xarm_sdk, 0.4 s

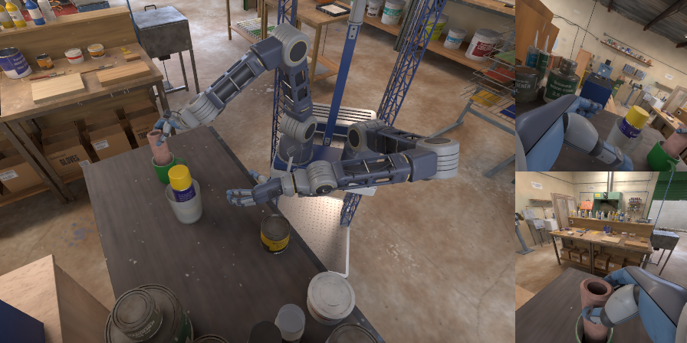R 514 -575 183, 53 -47 -71, -70 -71 -4, 32, tips 13 17 105, 17 61 105, 4 62 105, -10 60 102. L 654 -241 207, -34 -90 -28, -94 35 -1, 81, tips 13 11 103, 17 -86 105, 3 -90 105, -10 -90 103. Camera 1144 -75 803, -67 -16 -73, -24 97 0
right.set_servo_cartesian([514.0, -574.8, 183.3, -176.4, -44.8, -46.9])
right.set_gripper_position(337)
right.move_thumb(13.3, 17.3, 104.5)
right.move_index(17.3, 61.5, 105.1)
right.move_middle(3.6, 62.2, 105.1)
right.move_ring(-10.2, 60.3, 101.8)
left.set_servo_cartesian([653.6, -241.2, 207.0, -178.6, -73.8, -112.0])
left.set_gripper_position(850)
left.move_thumb(12.8, 10.8, 103.2)
left.move_index(17.2, -85.9, 105.2)
left.move_middle(3.2, -89.9, 104.8)
left.move_ring(-10.2, -90.2, 102.5)

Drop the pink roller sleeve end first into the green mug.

right.set_servo_cartesian([512.6, -573.2, 184.9, -176.5, -44.8, -46.8])
right.set_gripper_position(433)
right.move_thumb(13.3, 11.6, 104.8)
right.move_index(17.3, 66.5, 105.5)
right.move_middle(3.5, 67.2, 105.5)
right.move_ring(-10.3, 65.9, 102.0)
left.set_servo_cartesian([653.6, -241.0, 207.1, -178.6, -73.8, -112.0])
left.move_thumb(12.9, 10.6, 103.4)
left.move_index(17.4, -89.7, 103.7)
left.move_middle(3.3, -89.5, 104.8)
left.move_ring(-10.7, -90.4, 102.4)
